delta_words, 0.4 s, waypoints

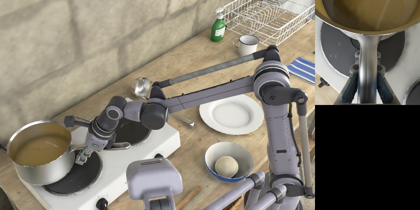R -225 791 653, -51 86 2, 4 0 100, 0. Camera 905, 0 66 75, 100 0 0

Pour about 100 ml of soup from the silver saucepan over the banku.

R right 5 up 31 away 4 tipleft 4 close 1
